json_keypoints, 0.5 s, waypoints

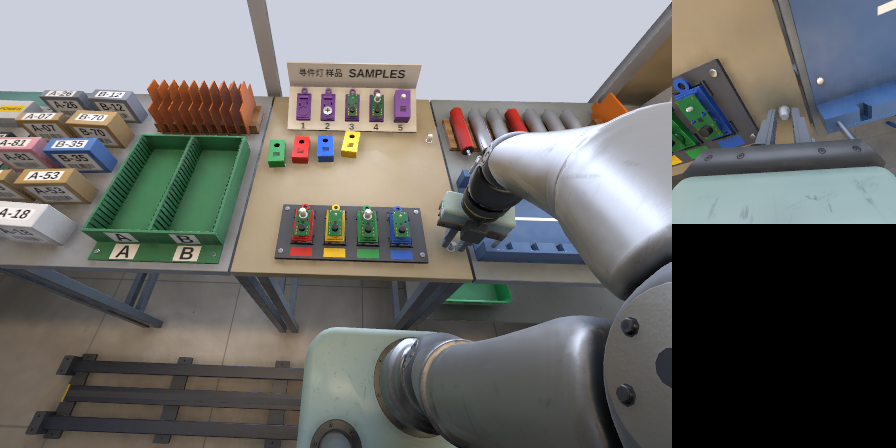R 284 -72 24, 0 0 -100, -25 -97 0, 21. Camera 2 153 513, 54 3 -84, 5 -100 0
{"arm": {"points": [283.6, -72.2, 144.0, 288.6, -52.4, 24.0, 278.5, -92.1, 24.0]}}

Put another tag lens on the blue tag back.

{"arm": {"points": [283.5, -72.2, 138.5, 287.4, -57.8, 18.5, 280.0, -86.8, 18.5]}}
